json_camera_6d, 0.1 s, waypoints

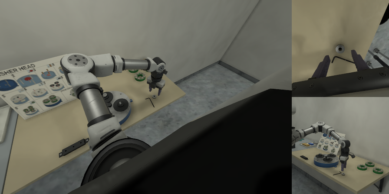R 65 -38 707, 0 62 79, 84 43 -33, 60. Base. Camera 603, 0 -61 -79
{"arm": {"position": [0.065, -0.038, 0.707], "rotation": [0.546, -0.659, 0.517, 0.838, 0.431, -0.334], "gripper": 0.060}, "base": [0.000, 0.000, 0.000]}

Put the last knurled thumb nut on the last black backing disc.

{"arm": {"position": [0.065, -0.024, 0.728], "rotation": [0.547, -0.659, 0.517, 0.837, 0.432, -0.335], "gripper": 0.060}, "base": [-0.001, 0.001, 0.000]}
